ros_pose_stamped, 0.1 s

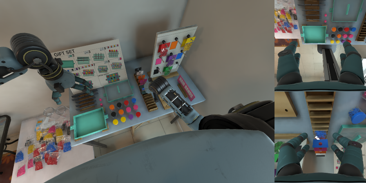R 461 -211 97, 50 0 -87, 0 100 0, 63, tips 19 -39 131, 19 39 131, -19 39 131, -19 -39 131. L 414 157 312, 0 0 -100, 0 -100 0, 112, tips 19 66 131, 19 -66 131, -19 -66 131, -19 66 131. Base. Camera 116 -21 722, 47 -16 -87, -32 -95 0
right_pose: {position: {x: 0.4613, y: -0.2108, z: 0.0973}, orientation: {x: 0.000, y: 0.966, z: -0.002, w: 0.258}}
right_gripper: {position: 0.0625}
right_thumb: {thumb_x: 0.0190, thumb_y: -0.0395, thumb_z: 0.1311}
right_index: {index_x: 0.0186, index_y: 0.0393, index_z: 0.1309}
right_middle: {middle_x: -0.0186, middle_y: 0.0390, middle_z: 0.1307}
right_ring: {ring_x: -0.0186, ring_y: -0.0391, ring_z: 0.1308}
left_pose: {position: {x: 0.4142, y: 0.1565, z: 0.3121}, orientation: {x: 1.000, y: 0.000, z: -0.001, w: 0.000}}
left_gripper: {position: 0.1117}
left_thumb: {thumb_x: 0.0186, thumb_y: 0.0661, thumb_z: 0.1310}
left_index: {index_x: 0.0186, index_y: -0.0662, index_z: 0.1310}
left_middle: {middle_x: -0.0186, middle_y: -0.0662, middle_z: 0.1310}
left_ring: {ring_x: -0.0186, ring_y: 0.0662, ring_z: 0.1310}
base: {forward: 0.0000, left: 0.0000, turn_left: 0.000}

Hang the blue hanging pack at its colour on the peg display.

right_pose: {position: {x: 0.4617, y: -0.2096, z: 0.0949}, orientation: {x: -0.001, y: 0.966, z: 0.000, w: 0.257}}
right_gripper: {position: 0.0631}
right_thumb: {thumb_x: 0.0190, thumb_y: -0.0397, thumb_z: 0.1311}
right_index: {index_x: 0.0186, index_y: 0.0391, index_z: 0.1309}
right_middle: {middle_x: -0.0186, middle_y: 0.0393, middle_z: 0.1307}
right_ring: {ring_x: -0.0186, ring_y: -0.0395, ring_z: 0.1309}
left_pose: {position: {x: 0.4140, y: 0.1562, z: 0.3122}, orientation: {x: 1.000, y: 0.000, z: -0.002, w: 0.000}}
base: {forward: 0.0001, left: 0.0001, turn_left: 0.000}
